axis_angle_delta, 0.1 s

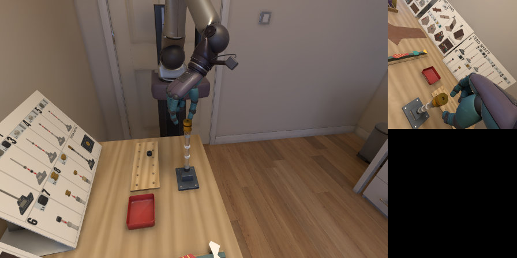R 520 -11 239, 0 0 -100, 42 -91 0, 20, tips 15 22 125, 15 71 125, 6 43 74, -10 40 66, -21 39 60. Camera 1030 -80 533, -82 17 -54, 18 98 3

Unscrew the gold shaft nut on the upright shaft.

position: -0.5 1.0 0.0; gripper: 1.8; thumb: 0.0 0.3 0.0; index: 0.0 -0.2 0.0; middle: 0.0 0.0 -0.1; ring: 0.0 0.0 0.0; little: 0.0 0.0 0.0
